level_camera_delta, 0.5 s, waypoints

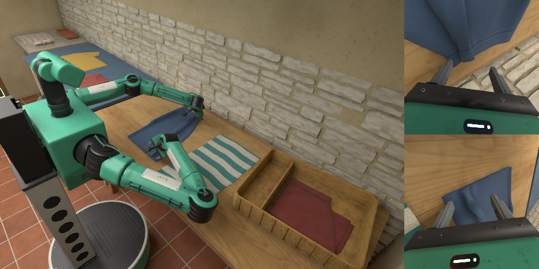R -219 861 944, -47 74 49, -52 -67 53, 76. L 3 859 1325, 3 74 67, -38 -61 69, 76. Base. Camera 915, 2 62 79, 100 -4 0

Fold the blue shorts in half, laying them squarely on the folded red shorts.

R516500486486501487500 L514500482488500488500 B500500500
